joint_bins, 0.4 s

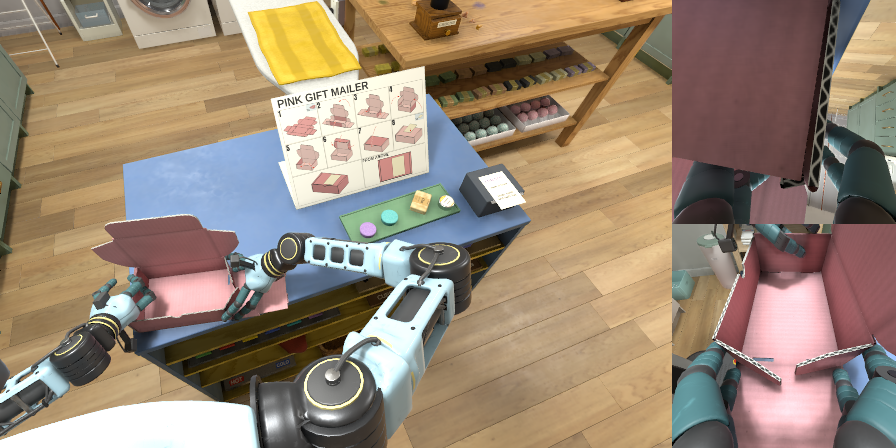R joints 59 56 -94 102 118 -33 19, 422 -85 828, 6 76 -65, 100 -8 0, 112, tips 18 -67 131, 19 83 121, -19 64 132, -19 -59 134. L joints 19 47 -62 123 -17 -58 -6, 478 120 860, 84 -16 -52, 7 98 -19, 31, tips 19 35 131, 19 -13 126, -19 -1 127, -19 44 132. Torso joints 710. Base. Camera 26 -212 1627, 53 -17 -83, -27 -96 2

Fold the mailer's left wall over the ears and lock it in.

128 128 128 128 128 128 128 255 128 128 128 128 128 128 128 128 128 128 128 128 130 125 126 128 127 122 122 71 128 128 128 128 128 128 128 125 128 128 128 128 128 128 128 128
